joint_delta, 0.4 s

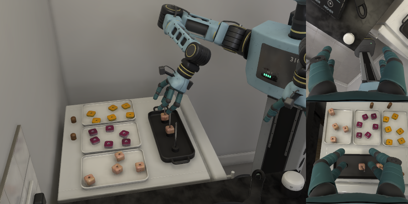R joints 122 63 -114 132 -110 90 10, 457 -273 179, 47 -30 -83, -54 -84 0, 54, tips 19 -35 131, 19 35 131, -19 36 131, -19 -35 131. L joints 118 47 -89 109 -64 104 -25, 398 164 284, 0 0 -100, 0 -100 0, 112, tips 19 66 131, 19 -66 131, -19 -66 131, -19 66 131. Torso joints 683. Base. Camera 1164 384 837, -59 -59 -56, -70 71 -1

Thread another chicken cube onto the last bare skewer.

R376305492232443383483500t500500500i500500500m500499500r500500500 L500501500502500500501500 B500500500
